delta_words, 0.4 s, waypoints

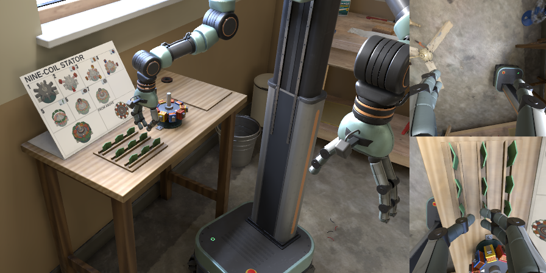R -178 748 1209, -6 100 5, -82 -8 56, 9, tips 0 -14 145, 12 12 146, -12 12 146. L 272 460 555, 0 100 0, -65 0 76, 126, tips 0 75 145, 12 -74 147, -12 -74 147. Base. Camera 835, 2 54 84, 100 -4 0

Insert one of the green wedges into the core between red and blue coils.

R left 15 down 19 away 19 tipaway 0 close 1t500500500i500500499m500499500 L left 1 away 1 tipaway 0 B500500500
